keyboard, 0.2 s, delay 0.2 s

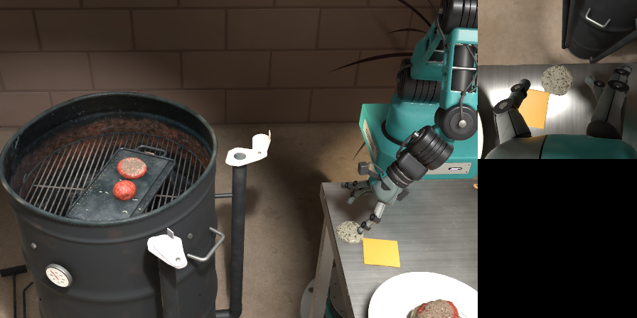R 291 976 1027, -58 81 -6, -10 0 100, 82, tips 0 -49 121, 19 82 112, 0 48 123, -19 82 112. Camera 1939, 1 62 78, 100 -2 0

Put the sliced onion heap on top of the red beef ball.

> a2 f17 s1
